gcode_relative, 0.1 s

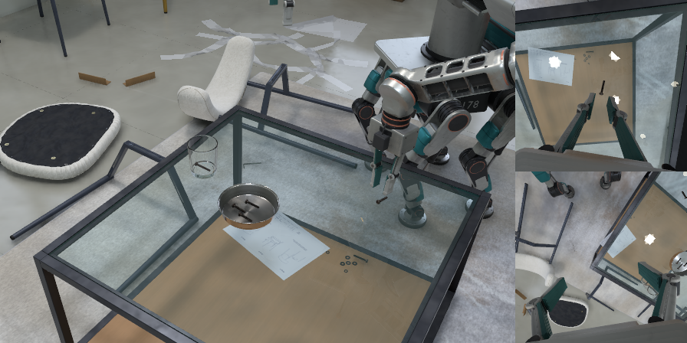R 608 18 732, 0 0 -100, 0 100 0, 144. L 450 474 466, 1 0 -100, -46 89 0, 28. Camera 996 1436 1306, -18 -77 -61, -98 22 2

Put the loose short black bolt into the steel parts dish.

T1 G91 G1 X0.0 Y0.0 Z0.0 A0.0 B0.0 C0.0 S144.0
T2 G91 G1 X-4.4 Y-2.1 Z-3.9 A0.2 B0.4 C0.0 S28.0
